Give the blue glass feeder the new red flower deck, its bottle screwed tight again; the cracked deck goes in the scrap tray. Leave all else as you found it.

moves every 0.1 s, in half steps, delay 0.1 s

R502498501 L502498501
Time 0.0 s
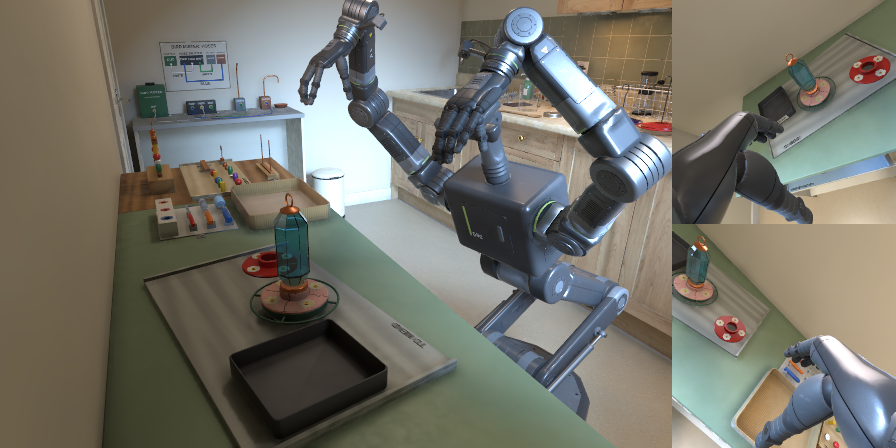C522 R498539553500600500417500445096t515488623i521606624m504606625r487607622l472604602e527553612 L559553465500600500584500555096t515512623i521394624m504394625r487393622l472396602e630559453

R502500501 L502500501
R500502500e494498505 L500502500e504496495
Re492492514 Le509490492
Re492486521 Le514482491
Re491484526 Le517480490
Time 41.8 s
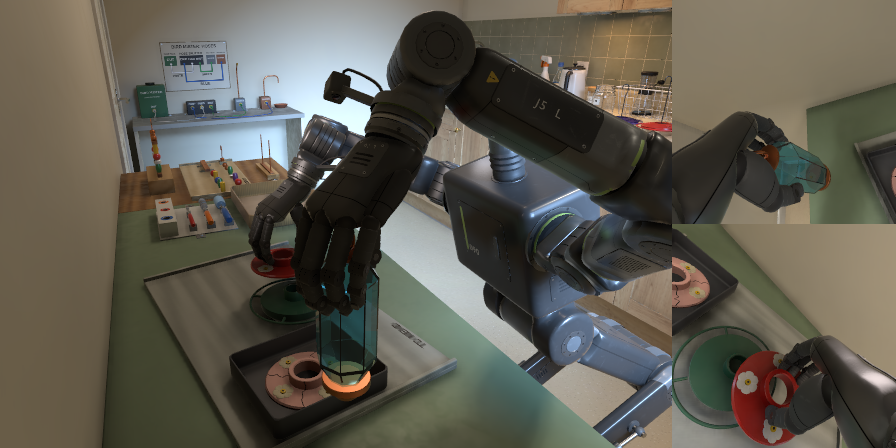C522 R477599454500600500419500442047t515516625i521579626m504579626r488573622l472575609e495562548 L504558352500600500569500573052t515485624i520418625m505419626r487425622l472423609e591546363

R520500452498494499500
R514506467497496501500
R510514480
R506518490
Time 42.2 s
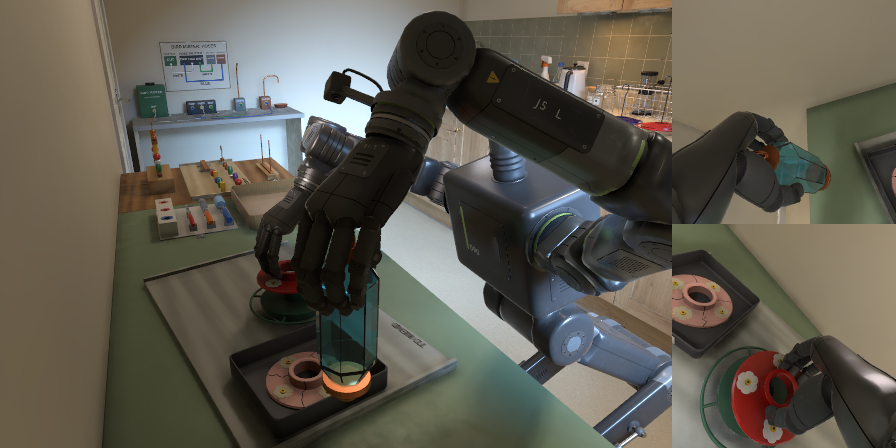C522 R481600443500600500422500438047t515516625i521579626m504579626r488573622l472575609e494562537 L504558352500600500569500573052t515485624i520418625m505419626r487425622l472423609e591546363

hold
hold
hold
R502502505
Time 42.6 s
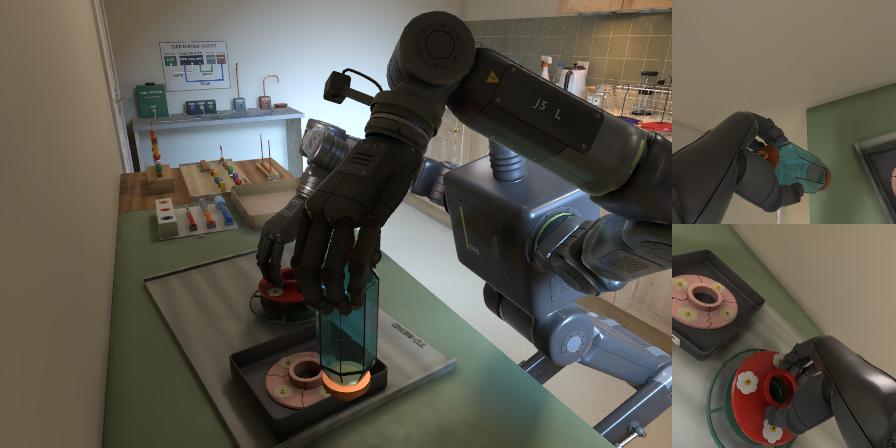C522 R482603442500600500422500438047t515516625i521579626m504579626r488573622l472575609e494563537 L504558352500600500569500573052t515485624i520418625m505419626r487425622l472423609e591546363

R502506505
R500514504e499502502
R501518503
R501520503
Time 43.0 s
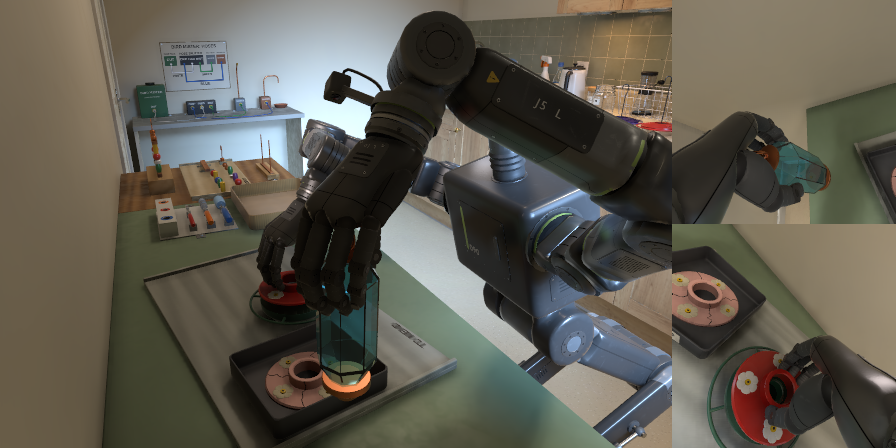C522 R482605442500600500422500438047t515516625i521579626m504579626r488573622l472575609e494563537 L504558352500600500569500573052t515485624i520418625m505419626r487425622l472423609e591546363

R503518503t500514498
R501512503
R501506503500500500500t500510498i500493499m501497499
Rt500504500i500498500m500499500 Lt501477496i500515499m500508499
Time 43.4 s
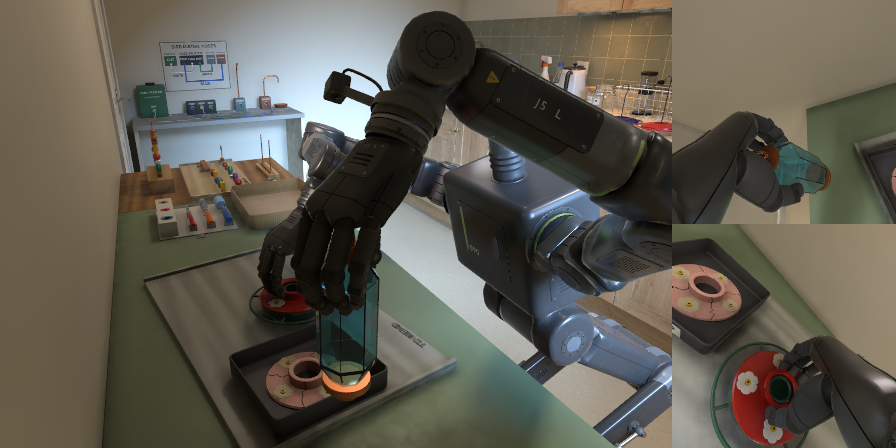C522 R482609442500600500422500438047t515516625i521579626m504579626r488573622l472575609e493565537 L504558352500600500569500573052t515485624i520418625m505419626r487425622l472423609e591546363

Rt500499500i500501500m500501500r500501500l500501500
R501494503t500499500i500501500m500501500r500502500l500502500
R501490503t500498500i500502500m500502500r500503500l500503500
Rt500498500i500502500m500503500r500503500l500503500
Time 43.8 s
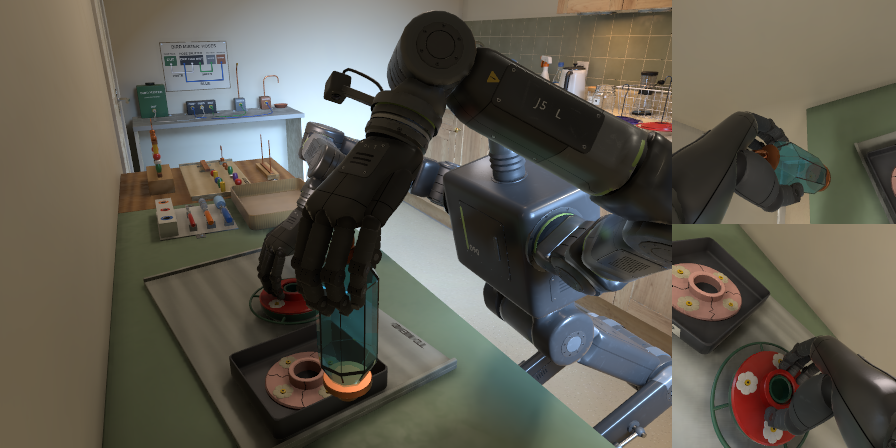C522 R482608442500600500422500438051t515514625i521580626m504580626r488574622l472576609e493565537 L504558352500600500569500573052t515485624i521418626m504419626r487425622l472423609e591546363

Rt500493500i500505500m500506500r500507500l500507500
Rt500491500i500508500m500508500r500513500l501510500 Lt501479496
Ri500506500m500505500
hold
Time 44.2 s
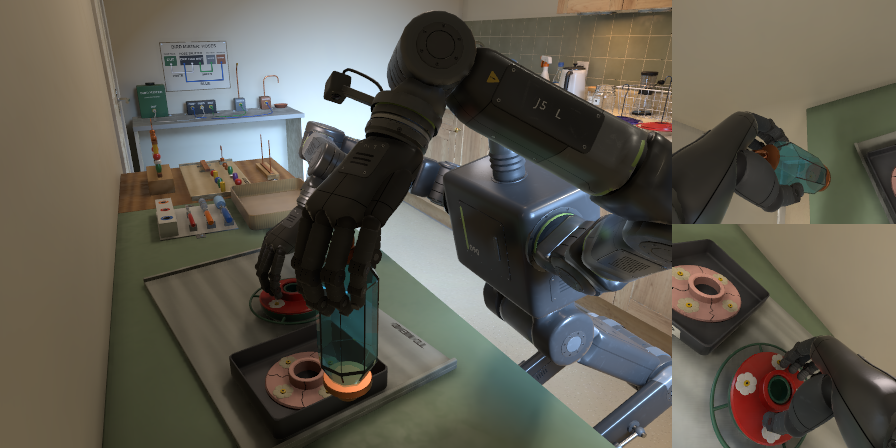C522 R482608442500600500422500438065t515507625i521587626m504587626r488584622l472586609e494564537 L504558352500600500569500573052t515485624i521418626m504419626r487425622l472423609e591546363

R503488503 L499496517500496500500
R503470503l500501500 L493500543500490500500
R511462511497498501500 L485502572500484500500
R521470522495498507500t500501500l500502500 L478504595500478500500
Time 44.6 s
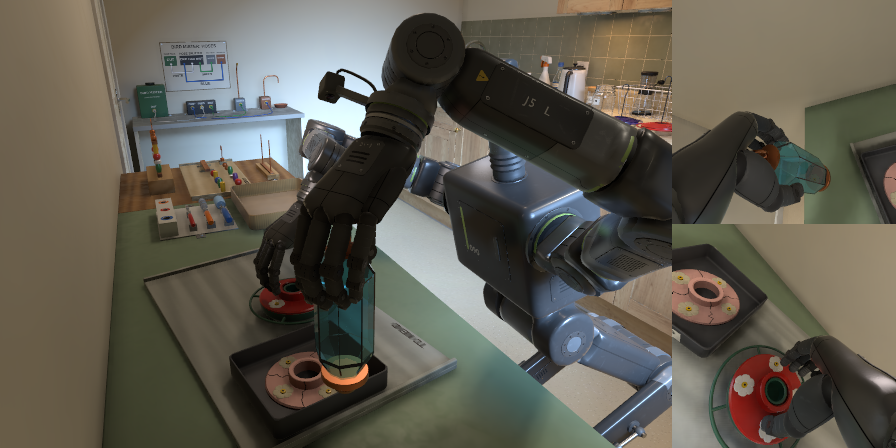C522 R482604442500600500422500438068t515505625i521588626m504588626r488589622l473589609e494563537 L503559356500600500565500576052t515485624i521418626m504419626r487425622l472423609e590545364

R533484535491496511500l500502499 L474506610500474500500
R542494544488494512500 L473506617498474499500e446464551
R547500548488494514500 L474508615500474500500e443464559
R552500548488494514500 L473508617500472500500e439466568
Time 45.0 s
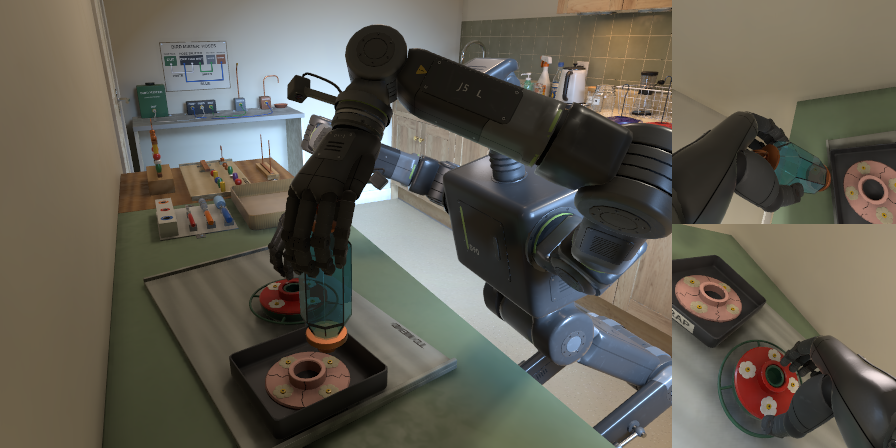C522 R489602449493599493424490435068t515505625i521588626m504588626r488589622l473588610e495562545 L497561378500600499551500586052t515485624i521418626m504419626r487425622l472423609e581540371

R545508543488494514500 L474508615500472500500e433474572
R537518537488494514500 L474508615500472500500e432476580
R526532526488496514500 L472508614500474500500e434482585
R517546516488496512500 L472510614500474500500e434488592
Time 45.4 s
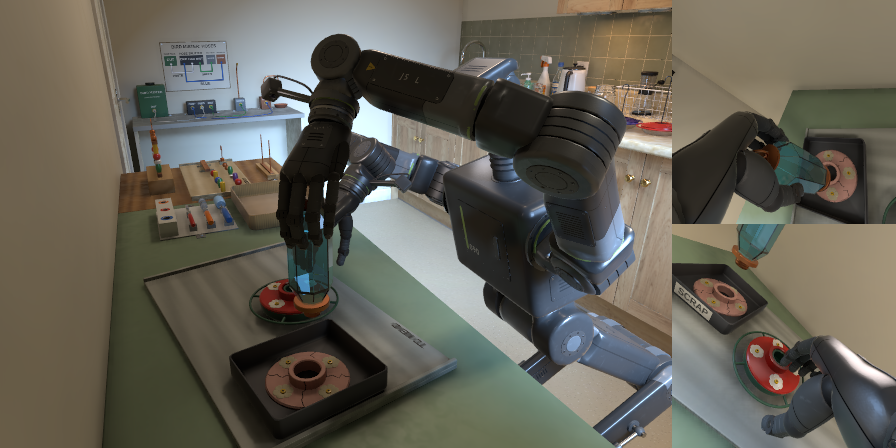C522 R496604456482597483429476434068t515505625i521588626m504588626r488589622l474587610e496564555 L491563401500600500533500594052t515485624i521418626m504419626r487425622l472423609e569534385

R508546506492496508500 L473508612500474500500e434496596
R504538502 L475506611502472501500e438502602
R503524499 L478508604502474501500e447504606
R504512500 L481506587500478500500e464502602
